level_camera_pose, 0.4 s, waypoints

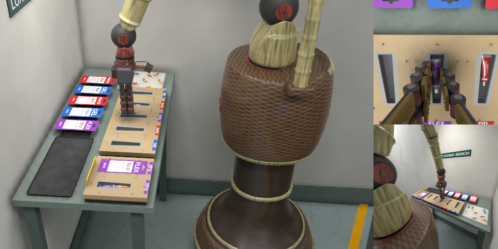R -187 810 1341, 1 100 0, 0 0 100, 14. Camera 871, 2 54 84, 100 -3 0
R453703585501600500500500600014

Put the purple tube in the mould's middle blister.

R453703586501600500501500600012
